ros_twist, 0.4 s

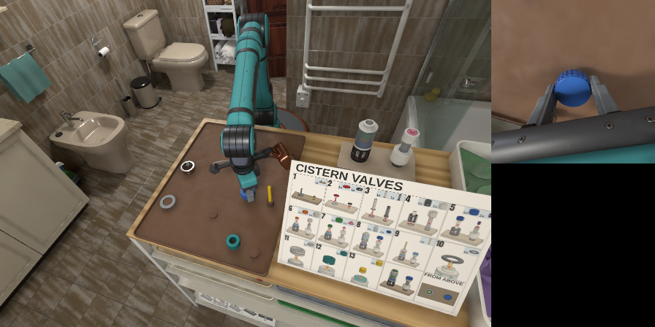R 796 -186 37, 0 0 -100, -99 -17 0, 48. Base. Camera 1304 -191 737, -67 2 -74, 15 98 -11

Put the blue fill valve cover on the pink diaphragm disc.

twist: {linear: {x: -0.050, y: 0.135, z: 0.127}, angular: {x: 0.00, y: 0.00, z: 0.38}}
gripper: {position: 0.038}
cmd_vel: {linear: {x: 0.000, y: 0.000}, angular: {z: 0.000}}
